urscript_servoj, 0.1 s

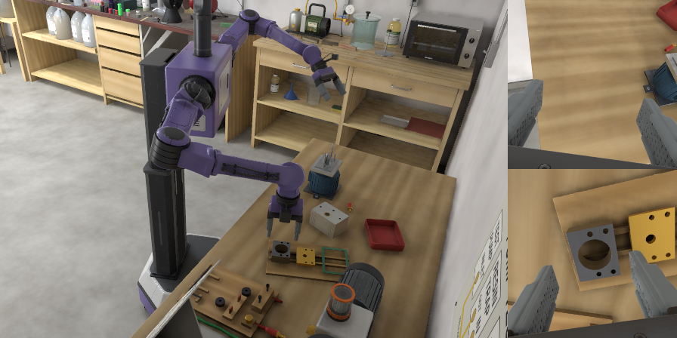R joints 55 92 109 110 60 89 -98, 404 -461 100, -1 1 -100, 100 0 -1, 72. L joints 155 70 17 113 118 32 -36, 561 280 272, 57 -51 -64, -66 -75 0, 94. Torso joints 786. Base. Camera 393 -1442 934, -8 84 -53, 99 13 6
servoj([0.9602, 1.6044, 1.9060, 1.9142, 1.0422, 1.5611, -1.7115]) # right
rq_move(60) # right
servoj([2.7015, 1.2142, 0.3026, 1.9674, 2.0598, 0.5501, -0.6307]) # left
rq_move(0) # left
set_torso([0.786])
set_base([0.000, 0.000, 0.0000])

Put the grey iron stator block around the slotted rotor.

servoj([0.9390, 1.5877, 1.8638, 1.8867, 1.0419, 1.4869, -1.7012]) # right
set_base([0.000, 0.000, -0.0003])
